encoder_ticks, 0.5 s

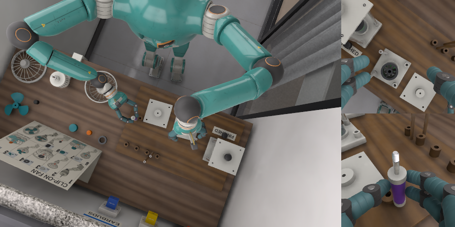R joints 135 71 -128 130 -17 -25 -150, 522 -50 75, 54 67 -50, 78 -62 1, 17, tips 0 -18 145, 12 16 147, -12 16 147. L joints 147 69 -85 92 -79 101 -13, 554 205 315, 31 14 -94, 40 -91 0, 71, tips 0 45 146, 12 -44 147, -12 -43 146. Torso joints 370. Base. Camera 542 138 1086, -7 -1 -100, -20 98 0
3586,2855,592,3523,1858,1758,337,17,0,-18,145,12,16,147,-12,16,147,3720,2831,1081,3097,1149,3197,1904,71,0,45,146,12,-44,147,-12,-43,146,370,0,0,2048

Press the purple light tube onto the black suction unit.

3586,2855,592,3523,1858,1758,337,0,0,8,133,12,-5,138,-12,-5,138,3720,2831,1081,3098,1149,3197,1904,72,0,45,146,12,-43,147,-12,-43,146,370,0,0,2048
